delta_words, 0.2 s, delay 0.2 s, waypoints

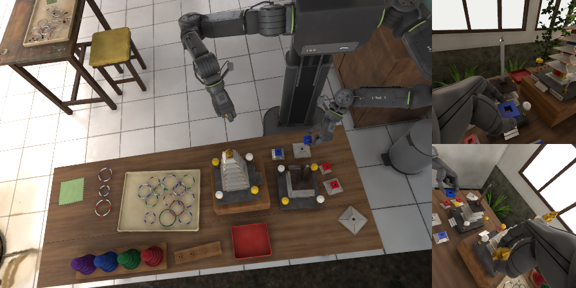R -76 899 526, 0 100 0, 42 0 -91, 18, tips 12 24 104, 20 54 105, 6 55 105, -9 36 47, -18 35 43. L 221 1054 478, -64 76 -1, -2 0 100, 15, tips 13 -20 104, 12 -58 105, 5 -38 52, -8 -35 47, -18 -35 42. Base. Camera 2073, -12 90 41, 99 14 0

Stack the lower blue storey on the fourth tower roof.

R right 0 tipaway 0 close 15t501512497i499494498m500494498r500500500l501500500 L right 7 down 114 away 36 tipaway 0 close 15t501487497i503514496m500501501r500501501l501501501 B500500500
